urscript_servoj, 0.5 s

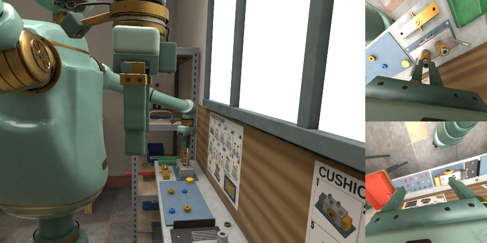R joints 17 137 -17 130 150 -77 39, 277 -401 414, 0 0 -100, 0 100 0, 110. L joints 65 65 -78 72 109 -88 -10, 456 509 143, -1 0 -100, 67 74 -1, 16. Torso joints 435. Base. Camera 299 -715 480, 11 98 -16, 99 -10 3
servoj([0.3020, 2.3839, -0.2973, 2.2690, 2.6187, -1.3360, 0.6889]) # right
rq_move(0) # right
servoj([1.1351, 1.1379, -1.3666, 1.2610, 1.8997, -1.5324, -0.1694]) # left
rq_move(217) # left
set_torso([0.435])
set_base([0.000, 0.000, 0.0000])

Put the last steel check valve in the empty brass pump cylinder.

servoj([1.1259, 1.1395, -1.3653, 1.2679, 1.8890, -1.5118, -0.1729]) # left
rq_move(254) # left
set_base([0.000, 0.000, -0.0005])
